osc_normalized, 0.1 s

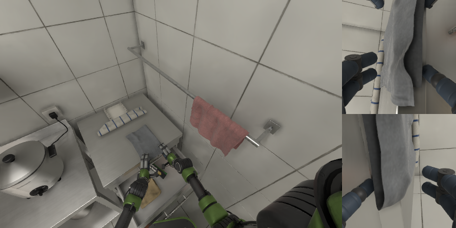R 571 -11 274, 83 53 -17, 15 9 98, 59, tips 0 -39 146, 12 38 147, -12 37 147. L 516 89 274, 98 -13 -14, -15 -8 -98, 56, tips 0 38 146, 12 -36 147, -12 -36 146. Base. Head -8 48. Camera 110 -11 1140, 66 -9 -74, -14 -99 0

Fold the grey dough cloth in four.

[0.000, 0.001, 0.009, 0.000, 0.000, 0.000, 0.28, 0.000, 0.012, 0.000, 0.000, -0.011, -0.001, 0.000, -0.009, -0.001, -0.001, 0.002, 0.008, 0.000, 0.000, 0.000, 0.40, 0.000, -0.016, -0.004, 0.000, 0.015, -0.003, 0.000, 0.015, -0.003, 0.000, 0.000, 0.000, 0.000, 0.000]
